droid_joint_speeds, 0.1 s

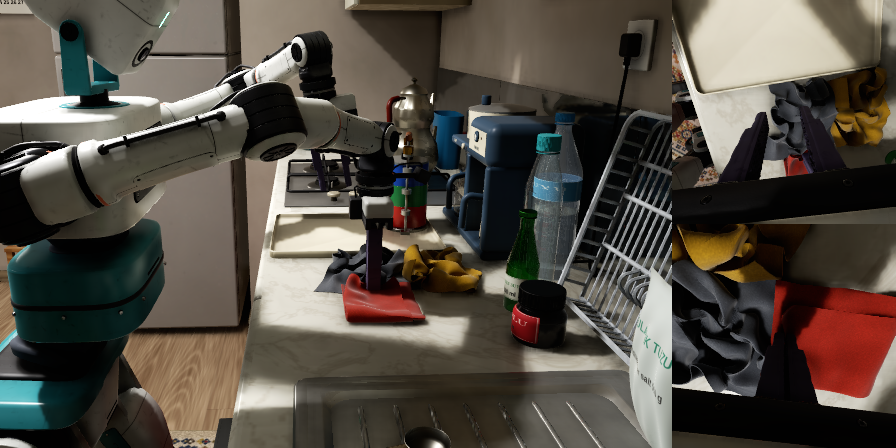R joints 108 -7 -116 59 -59 76 58, 512 58 23, 0 0 -100, 1 -100 0, 2. L joints 108 50 -81 108 99 -103 -30, 451 224 171, 18 1 -98, 98 0 18, 39. Torso joints 335. Base. Camera 389 -973 446, 5 96 -29, 100 -5 0

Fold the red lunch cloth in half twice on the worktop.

[-0.03, -0.08, 0.01, -0.12, 0.01, 0.04, -0.03, 1.00, 0.00, 0.00, 0.00, 0.00, 0.00, 0.00, 0.00, 0.69, 0.000, 0.000, 0.000, 0.00]
